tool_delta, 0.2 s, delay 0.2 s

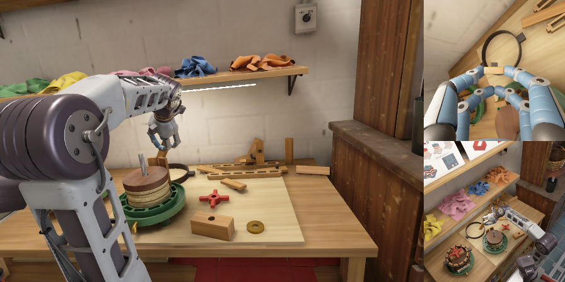R -198 256 819, -25 77 59, 70 56 -43, 26, tips 19 -21 146, 18 21 146, -18 6 141, -18 -6 141. Base. Camera 458, -3 31 95, 99 11 0

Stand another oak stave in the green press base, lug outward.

R454458512485491423485t500517493i500477491m500492496r500508496
